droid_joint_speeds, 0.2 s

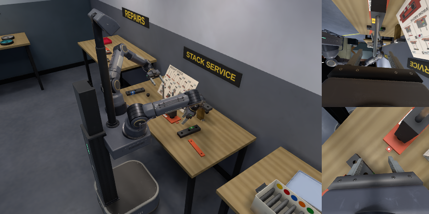R joints 14 73 27 69 -28 66 61, 508 -91 807, -36 32 -88, 66 75 0, 76. L joints 40 51 15 73 28 81 52, 510 266 971, 0 -91 -42, 100 0 0, 76. Torso joints 560. Base. Camera -383 -1133 1897, 45 68 -58, 84 -55 0

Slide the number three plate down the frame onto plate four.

[-0.09, -0.18, -0.11, 0.35, -0.69, -0.27, -0.33, 0.31, 0.00, 0.00, 0.00, 0.00, 0.00, 0.00, 0.00, 0.31, 0.001, 0.000, 0.000, 0.00]
